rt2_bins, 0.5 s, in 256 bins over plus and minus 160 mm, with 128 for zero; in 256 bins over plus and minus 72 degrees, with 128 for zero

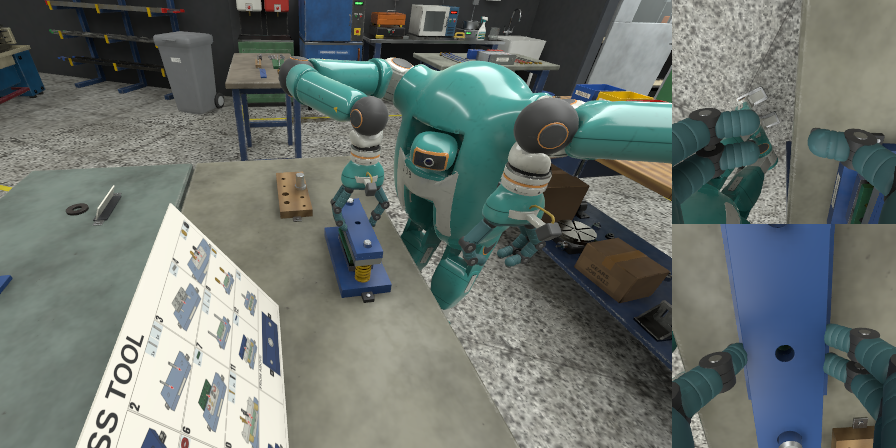R 398 43 116, 4 2 -100, 90 -44 3, 49, tips 0 -33 145, 12 34 147, -12 33 146. L 348 330 176, 0 0 -100, 89 -45 0, 30, tips 0 24 130, 12 -23 131, -12 -23 131. Base. Camera 834 517 553, -51 -65 -57, -80 60 3

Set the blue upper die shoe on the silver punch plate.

0 128 128 124 128 128 128 145 128 96 140 128 155 136 128 154 136 128 128 128 128 128 128 194 128 128 128 128 128 128 128 128 128 128 128 128
